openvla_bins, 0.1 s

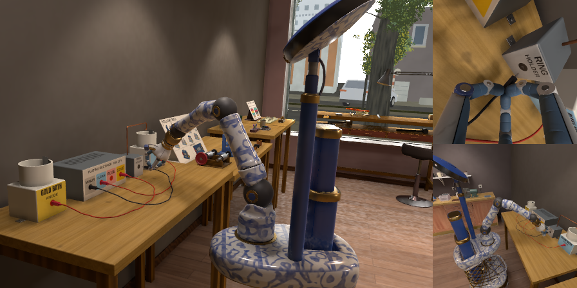R -319 114 1672, -59 70 41, 1 -50 87, 4, tips 0 -10 133, 9 5 131, -8 6 134. Base. Camera 1374, 4 -98 -20

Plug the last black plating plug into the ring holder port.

125 127 128 129 128 130 2 128 128 128 128 128 128 128 128 128 128 128 128
